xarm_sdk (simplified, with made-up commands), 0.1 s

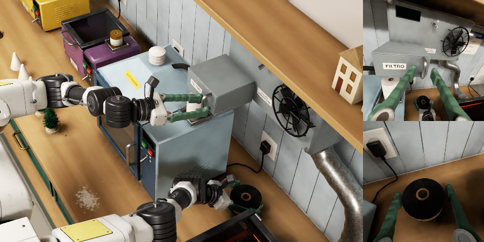R 883 -150 42, 84 -12 -53, -14 -99 0, 124. L 728 -45 468, 96 -24 -14, -24 -97 0, 42. Camera -34 -1066 1650, 40 59 -70, 85 -53 4
right.set_servo_cartesian([882.6, -150.1, 42.0, 179.9, -57.9, -8.0])
right.set_gripper_position(850)
left.set_servo_cartesian([728.1, -45.4, 467.8, -178.5, -81.8, -15.6])
left.set_gripper_position(286)

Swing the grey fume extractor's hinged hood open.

right.set_servo_cartesian([884.6, -150.4, 40.9, 180.0, -58.0, -8.1])
left.set_servo_cartesian([730.1, -45.7, 467.8, -178.7, -81.8, -15.5])
